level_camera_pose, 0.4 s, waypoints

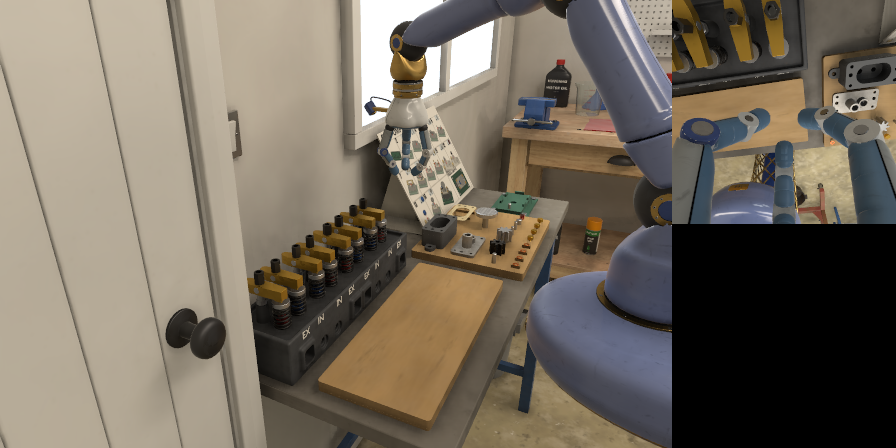R 135 330 1044, -1 100 2, 93 0 37, 30, tips 0 -23 146, 20 12 147, -20 12 146. Base. Camera 594, -1 40 92, 100 3 0
R534583511499600502593500537030t500500500i500500500m500500500 B500500500

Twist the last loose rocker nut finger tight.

R542580506500600501589500545029m501500499
